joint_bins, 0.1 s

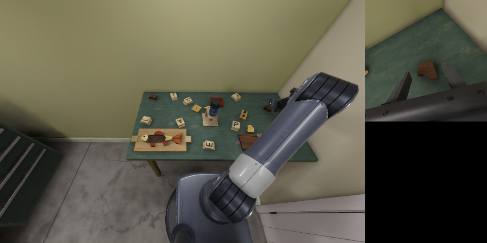R joints 46 56 69 -130 -26 -70, 579 -433 58, 64 -19 -75, -27 -96 0, 63. Torso joints 517. Base. Camera 14 151 673, 58 -1 -81, -1 -100 0

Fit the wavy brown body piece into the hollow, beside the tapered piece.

127 130 126 128 129 128 146 128 128 128 128
